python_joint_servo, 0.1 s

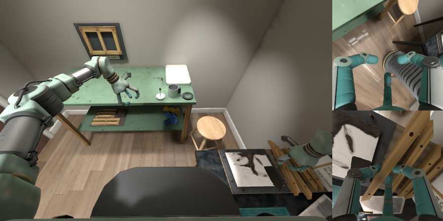R joints 64 87 -101 83 -104 63 -104, 310 -628 811, 0 0 -100, -13 -99 0, 23, tips 0 -25 146, 18 11 145, -10 9 146. L joints 83 32 -84 57 -101 94 -96, 630 195 975, -1 -42 -91, -1 -91 42, 46, tips 0 31 133, 27 -16 133, -27 -15 133. Torso joints 416. Base. Head 0 47. Camera 105 -3 1450, 68 0 -74, -1 -100 0
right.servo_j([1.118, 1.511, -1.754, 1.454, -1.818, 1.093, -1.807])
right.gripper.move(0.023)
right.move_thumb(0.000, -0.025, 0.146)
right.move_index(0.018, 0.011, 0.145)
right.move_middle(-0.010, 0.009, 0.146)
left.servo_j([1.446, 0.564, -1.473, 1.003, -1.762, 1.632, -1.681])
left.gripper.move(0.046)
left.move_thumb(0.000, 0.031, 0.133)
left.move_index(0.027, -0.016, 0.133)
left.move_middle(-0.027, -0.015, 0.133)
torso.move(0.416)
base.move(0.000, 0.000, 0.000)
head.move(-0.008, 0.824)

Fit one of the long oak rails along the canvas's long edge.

right.servo_j([1.143, 1.496, -1.712, 1.576, -1.936, 1.178, -1.297])
right.gripper.move(0.008)
right.move_thumb(0.000, -0.018, 0.144)
right.move_index(0.018, 0.010, 0.145)
right.move_middle(-0.006, 0.001, 0.143)
left.servo_j([1.446, 0.562, -1.473, 0.999, -1.761, 1.633, -1.683])
left.move_middle(-0.026, -0.015, 0.133)
head.move(-0.010, 0.824)
